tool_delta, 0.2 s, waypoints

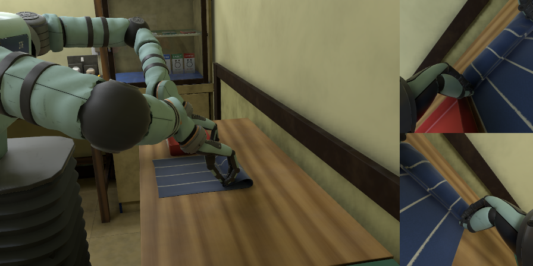R 42 372 749, 14 99 2, 98 -14 15, 0, tips 14 37 103, 18 48 105, 3 44 103. L 13 371 934, 13 99 3, -98 13 -15, 0, tips 11 -33 105, 16 -41 105, 3 -41 106. Base. Camera 1191, -1 32 95, 100 3 0

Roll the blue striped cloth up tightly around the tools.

R499500500t500508497i499493498m500500501 L500500500t503483494i500510496m501506497 B500500500
